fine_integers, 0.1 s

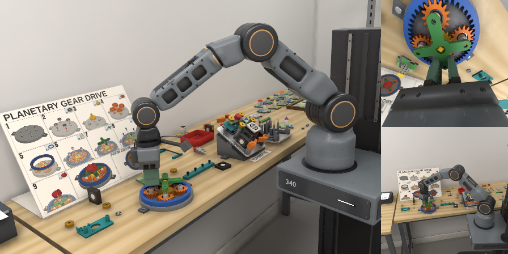R 537 -243 61, 0 -1 -100, 58 81 -1, 16. Base. Camera 1013 544 482, -59 -75 -29, -77 63 -7
53721,-24278,6075,-9567,-29923,95,1640,0,0,0

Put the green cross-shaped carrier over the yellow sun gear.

53772,-24317,5570,-9566,-29925,95,789,-5,0,-4
